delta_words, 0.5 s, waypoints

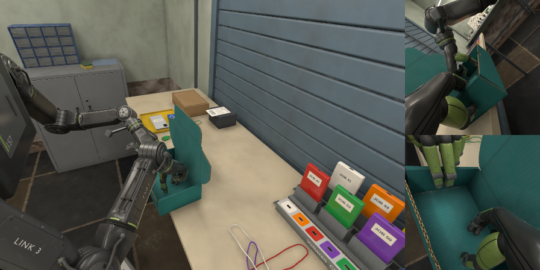R -103 572 543, -5 99 -11, 47 12 87, 40, tips 15 19 124, 24 74 125, 6 74 125, -10 40 66, -22 39 59. L -184 557 664, 44 88 -18, -46 39 80, 2, tips 14 -44 120, 24 -61 125, 8 -62 126, -10 -43 56, -22 -41 50. Base. Camera 592, 1 55 84, 100 -2 0

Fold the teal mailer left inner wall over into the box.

R left 3 down 16 near 8 tipnear 3 tipleft 1 open 4t500500500i501506501m500502501l500500500 L left 4 down 3 away 2 tipnear 12 tipright 6 close 2t507474485i497518492m497522488r500500500l500500500 B500500500
